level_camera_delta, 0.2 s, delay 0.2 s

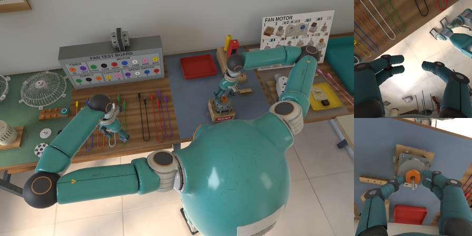R 228 926 686, -2 100 0, -91 -2 -41, 39, tips 0 -29 146, 12 27 147, -12 27 147. L -258 866 438, 1 100 -1, 90 -1 -44, 32, tips 0 25 130, 12 -24 131, -12 -24 131. Base. Camera 1068, -1 85 52, 100 1 0

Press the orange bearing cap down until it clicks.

R510491504500500500511t500494500i500506500m500506500 L500500500500500500501t500500500i500500500m500500500 B500500500
